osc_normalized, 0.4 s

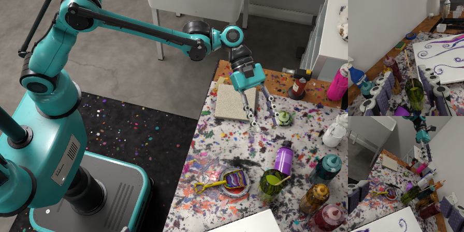R 563 -212 423, 23 90 -38, 91 -6 41, 116. L 760 184 350, 57 -70 -42, -78 -63 0, 45. Camera 732 -315 1289, -21 42 -88, 95 31 -8

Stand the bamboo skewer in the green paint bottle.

done
